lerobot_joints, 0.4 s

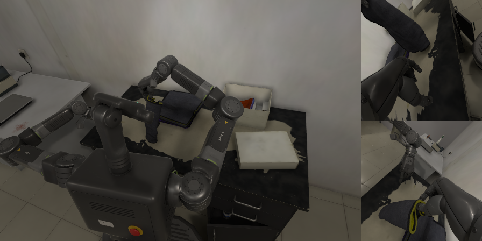R joints 110 16 -67 85 104 -73 -11, 495 85 276, 2 11 -99, 12 99 11, 0, tips 15 38 126, 16 56 127, 6 44 65, -10 43 57, -21 42 52. L joints 75 84 -60 116 111 -62 -45, 430 307 87, 9 1 -100, -34 94 -2, 48, tips 15 -4 124, 15 -90 125, 6 -44 74, -10 -40 66, -22 -39 59. Torso joints 150. Base. Camera -209 -303 870, 68 23 -70, 22 -97 -10
{"right_j1.pos": 109.9, "right_j2.pos": 16.1, "right_j3.pos": -66.8, "right_j4.pos": 85.0, "right_j5.pos": 103.6, "right_j6.pos": -72.6, "right_j7.pos": -10.6, "right_grip.pos": 0, "right_thumb_x.pos": 14.9, "right_thumb_y.pos": 38.2, "right_thumb_z.pos": 125.5, "right_index_x.pos": 15.9, "right_index_y.pos": 55.8, "right_index_z.pos": 126.7, "right_middle_x.pos": 6.3, "right_middle_y.pos": 44.2, "right_middle_z.pos": 65.0, "right_ring_x.pos": -10.1, "right_ring_y.pos": 42.5, "right_ring_z.pos": 57.4, "right_little_x.pos": -21.4, "right_little_y.pos": 41.5, "right_little_z.pos": 52.4, "left_j1.pos": 75.2, "left_j2.pos": 84.1, "left_j3.pos": -59.9, "left_j4.pos": 116.4, "left_j5.pos": 110.7, "left_j6.pos": -61.8, "left_j7.pos": -45.3, "left_grip.pos": 50, "left_thumb_x.pos": 15.2, "left_thumb_y.pos": -3.7, "left_thumb_z.pos": 124.4, "left_index_x.pos": 14.9, "left_index_y.pos": -89.7, "left_index_z.pos": 125.4, "left_middle_x.pos": 6.2, "left_middle_y.pos": -43.6, "left_middle_z.pos": 74.0, "left_ring_x.pos": -10.1, "left_ring_y.pos": -40.1, "left_ring_z.pos": 65.9, "left_little_x.pos": -21.7, "left_little_y.pos": -39.5, "left_little_z.pos": 59.0, "t1.pos": 150.1, "forward.pos": 0.0, "left.pos": 0.0, "turn_left.pos": 0.0}

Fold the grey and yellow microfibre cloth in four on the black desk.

{"right_j1.pos": 109.7, "right_j2.pos": 24.9, "right_j3.pos": -65.7, "right_j4.pos": 91.7, "right_j5.pos": 106.5, "right_j6.pos": -75.7, "right_j7.pos": -10.8, "right_grip.pos": 0, "right_thumb_x.pos": 15.5, "right_thumb_y.pos": 49.4, "right_thumb_z.pos": 122.2, "right_index_x.pos": 17.5, "right_index_y.pos": 43.4, "right_index_z.pos": 122.6, "right_middle_x.pos": 6.3, "right_middle_y.pos": 44.2, "right_middle_z.pos": 64.9, "right_ring_x.pos": -10.2, "right_ring_y.pos": 42.7, "right_ring_z.pos": 57.2, "right_little_x.pos": -20.9, "right_little_y.pos": 41.6, "right_little_z.pos": 52.5, "left_j1.pos": 75.2, "left_j2.pos": 84.1, "left_j3.pos": -60.0, "left_j4.pos": 116.4, "left_j5.pos": 110.7, "left_j6.pos": -61.7, "left_j7.pos": -45.4, "left_grip.pos": 50, "left_thumb_x.pos": 15.2, "left_thumb_y.pos": -3.8, "left_thumb_z.pos": 124.4, "left_index_x.pos": 14.9, "left_index_y.pos": -89.6, "left_index_z.pos": 125.4, "left_middle_x.pos": 6.2, "left_middle_y.pos": -43.6, "left_middle_z.pos": 74.2, "left_ring_x.pos": -10.3, "left_ring_y.pos": -40.2, "left_ring_z.pos": 65.1, "left_little_x.pos": -21.4, "left_little_y.pos": -39.5, "left_little_z.pos": 59.2, "t1.pos": 150.3, "forward.pos": 0.0, "left.pos": 0.0, "turn_left.pos": 0.0}
